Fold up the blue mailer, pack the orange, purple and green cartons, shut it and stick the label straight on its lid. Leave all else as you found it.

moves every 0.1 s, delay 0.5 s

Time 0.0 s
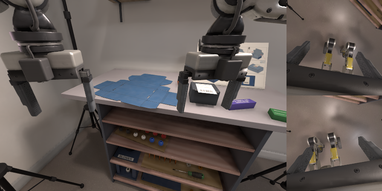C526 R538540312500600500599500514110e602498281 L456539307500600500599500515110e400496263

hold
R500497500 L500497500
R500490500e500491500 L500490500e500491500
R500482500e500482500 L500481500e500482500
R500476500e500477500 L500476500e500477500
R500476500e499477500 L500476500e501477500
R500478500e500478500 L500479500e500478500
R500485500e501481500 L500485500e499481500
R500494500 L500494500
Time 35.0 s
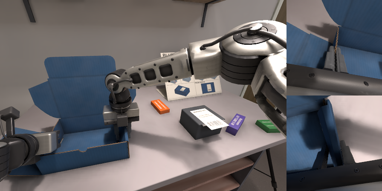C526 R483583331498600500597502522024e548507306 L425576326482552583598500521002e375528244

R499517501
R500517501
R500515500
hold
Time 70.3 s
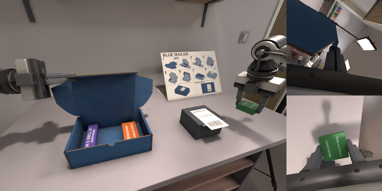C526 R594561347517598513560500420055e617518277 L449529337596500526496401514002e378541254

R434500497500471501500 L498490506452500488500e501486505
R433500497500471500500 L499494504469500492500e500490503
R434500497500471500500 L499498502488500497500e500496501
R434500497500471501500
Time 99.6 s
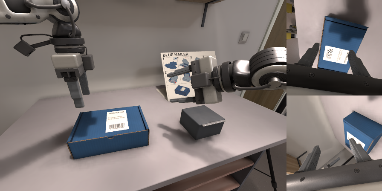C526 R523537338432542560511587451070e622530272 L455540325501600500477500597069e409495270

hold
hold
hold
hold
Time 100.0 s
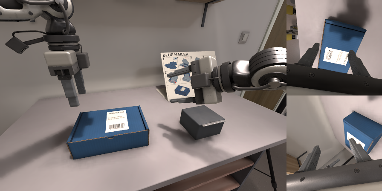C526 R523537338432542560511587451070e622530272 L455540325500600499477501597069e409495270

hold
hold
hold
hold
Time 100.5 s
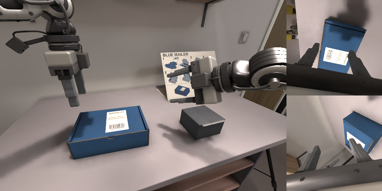C526 R522537338432542560511587451070e622530272 L455540325500600499477501597069e409495270

done
